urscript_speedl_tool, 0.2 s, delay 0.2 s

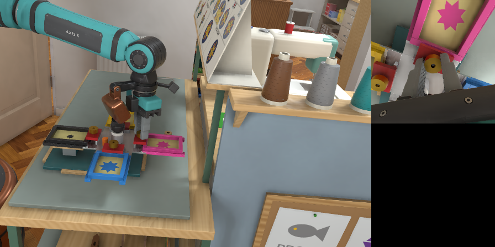R -66 511 904, 0 100 -1, 59 -1 -81, 23. Camera 620, 5 46 89, 99 -11 0

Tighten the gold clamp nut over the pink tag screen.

speedl(in_tool([0.000, -0.004, 0.001, 0.00, 0.00, 0.00]), a=5)
rq_move(254)
